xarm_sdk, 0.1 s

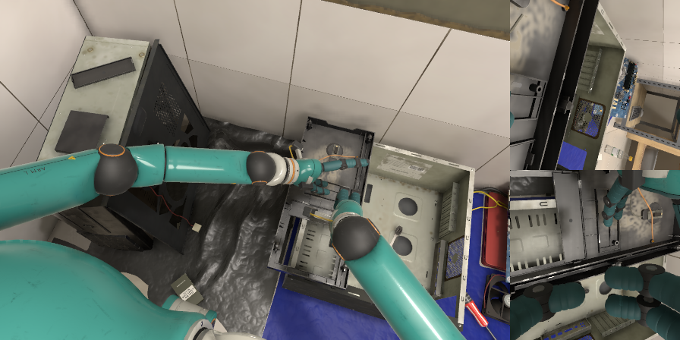R 497 -348 375, 47 2 -88, 88 0 47, 13, tips 0 -16 129, 12 15 131, -12 15 131. L 621 -342 304, 37 -80 -47, 20 -42 88, 126, tips 0 75 145, 12 -74 146, -12 -74 146. Camera 205 -245 1163, 39 12 -91, 29 -96 0
right.set_servo_cartesian([496.7, -348.3, 375.1, 152.2, -1.0, 90.3])
right.set_gripper_position(90)
right.move_thumb(0.0, -15.8, 129.2)
right.move_index(11.5, 14.8, 130.5)
right.move_middle(-11.5, 14.5, 130.7)
left.set_servo_cartesian([620.5, -342.1, 303.9, 117.8, 0.5, 25.0])
left.set_gripper_position(850)
left.move_thumb(0.0, 75.2, 145.4)
left.move_index(11.5, -74.0, 146.4)
left.move_middle(-11.5, -74.1, 146.5)

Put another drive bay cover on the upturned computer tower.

right.set_servo_cartesian([502.3, -342.0, 325.5, 152.2, -0.9, 90.3])
right.set_gripper_position(91)
right.move_thumb(0.0, -16.0, 129.1)
right.move_index(11.5, 14.7, 131.0)
right.move_middle(-11.5, 14.9, 131.1)
left.set_servo_cartesian([620.3, -342.3, 303.9, 117.8, 0.5, 25.0])
left.move_thumb(0.0, 75.1, 145.4)
left.move_index(11.5, -74.5, 146.1)
left.move_middle(-11.5, -74.5, 145.9)
